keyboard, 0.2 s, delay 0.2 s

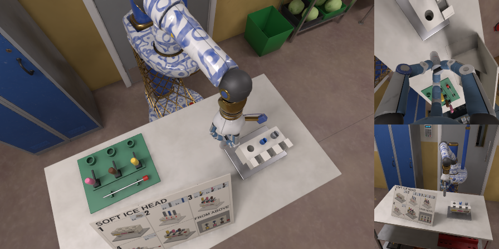R 118 640 230, 7 99 -14, -54 -8 -84, 18, tips 0 -17 146, 14 8 146, -15 8 146. Base. Camera 886, -1 92 40, 100 2 0

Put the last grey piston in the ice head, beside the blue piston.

> d37 f6 x15
